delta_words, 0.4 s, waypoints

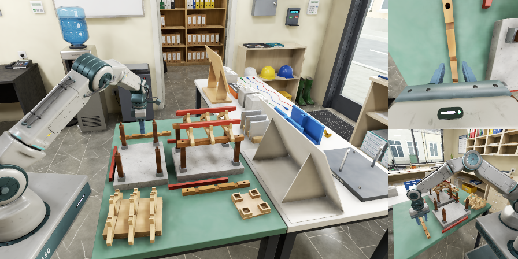R -255 590 1055, 0 100 0, 19 0 -98, 42. Base. Camera 637, 0 49 87, 100 0 0

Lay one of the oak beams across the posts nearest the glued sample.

R right 2 down 32 tipaway 0 B500500500
